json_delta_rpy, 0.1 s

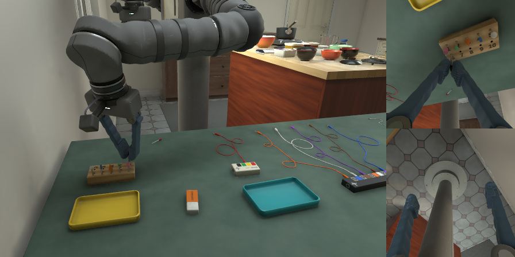R 290 178 211, 0 0 -100, 78 -62 0, 124. L 410 590 53, -18 -24 -96, 73 -68 3, 4. Camera 486 1138 336, -36 -85 -39, -92 39 1

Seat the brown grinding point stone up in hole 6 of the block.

{"left": {"position": {"x": 1.4, "y": 1.0, "z": -0.6}, "rotation": {"roll": -2.2, "pitch": 1.9, "yaw": -0.1}, "grip": 0.01}}
